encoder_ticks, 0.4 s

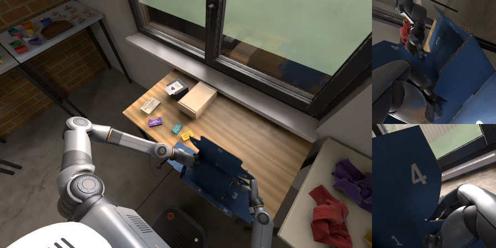R joints -4 33 -16 103 101 -32 -6, 521 -109 787, 6 93 -36, 99 0 17, 19, tips 17 30 123, 25 66 124, 6 67 125, -14 64 121. L joints 40 77 -85 115 -49 -4 69, 460 115 787, 54 -7 -84, -8 99 -14, 0, tips 17 -40 123, 24 -55 125, 6 -56 125, -12 -40 115. Torso joints 621. Base. Camera 235 -92 1672, 37 37 -85, 62 -78 -7
2005,2420,1867,3215,3202,1688,1985,19,17,30,123,25,66,124,6,67,125,-14,64,121,2508,2919,1081,3356,1496,2008,2835,0,17,-40,123,24,-55,125,6,-56,125,-12,-40,115,621,0,0,2048

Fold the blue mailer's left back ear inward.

2010,2418,1869,3207,3206,1680,1980,6,16,36,124,25,58,124,6,58,125,-13,53,121,2510,2907,1076,3335,1502,2021,2837,0,18,-47,121,24,-50,123,6,-52,123,-12,-49,120,621,0,0,2048
